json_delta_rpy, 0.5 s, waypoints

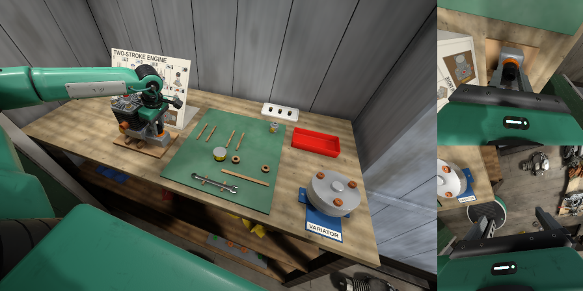R 396 -424 254, 0 0 -100, 0 -100 0, 110. L 525 445 92, 1 13 -99, -100 -1 -1, 33. Base. Head 22 46. Camera 125 28 549, 64 26 -72, 37 -93 0

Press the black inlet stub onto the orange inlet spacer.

{"right": {"position": {"x": 1.5, "y": 0.4, "z": -0.4}, "rotation": {"roll": -0.1, "pitch": 0.0, "yaw": 0.0}}, "left": {"position": {"x": -0.3, "y": 0.1, "z": -12.5}, "rotation": {"roll": -0.3, "pitch": 0.4, "yaw": 0.0}, "grip": 0.00}, "head": {"pan": -0.1, "tilt": 0.0}}
